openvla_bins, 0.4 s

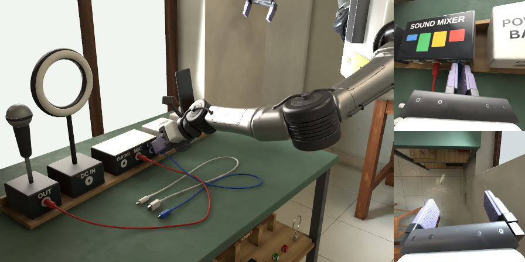R 246 -469 1592, -33 94 7, -83 -33 45, 94. L -106 45 1128, -73 48 49, 58 7 81, 11. Base. Camera 529, 0 -93 -38

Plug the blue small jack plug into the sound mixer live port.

128 128 128 128 128 128 255 128 128 128 128 128 128 58 128 128 128
